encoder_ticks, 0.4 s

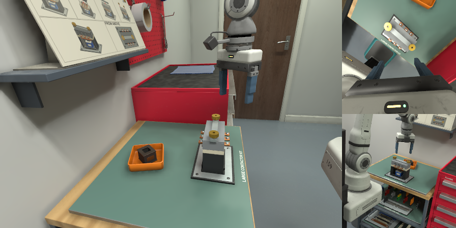R joints 11 3 126 0 52 123, 423 -67 1028, 0 0 -100, 73 -68 0, 85. Torso joints 483. Base. Camera 429 458 1199, 31 -86 -40, -95 -31 -7
2167,2077,3479,2049,2635,3443,85,483,0,0,2048

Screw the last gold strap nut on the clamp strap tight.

2168,2073,3482,2051,2640,3441,110,483,0,0,2048
